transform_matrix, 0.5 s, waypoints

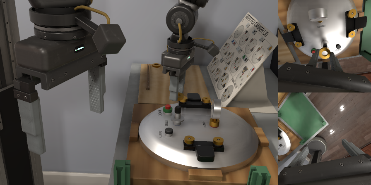R 502 -329 335, 0 0 -100, 0 -100 0, 110. L 452 153 170, 0 0 -100, 5 -100 0, 34. Base. Camera 777 -625 567, -45 78 -43, 86 50 2
right matrix: 1.000 0.000 -0.001 0.502 0.000 -1.000 0.000 -0.329 -0.001 0.000 -1.000 0.335; gripper: 0.110
left matrix: 0.998 0.055 -0.003 0.452 0.055 -0.998 0.000 0.153 -0.003 0.000 -1.000 0.170; gripper: 0.034
base: 0.000 0.000 0.000

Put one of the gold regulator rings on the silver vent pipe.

right matrix: 1.000 0.000 -0.001 0.502 0.000 -1.000 0.000 -0.329 -0.001 0.000 -1.000 0.336
left matrix: 0.998 0.055 0.003 0.459 0.055 -0.998 -0.001 0.154 0.003 0.001 -1.000 0.147; gripper: 0.024
base: 0.000 0.000 -0.001
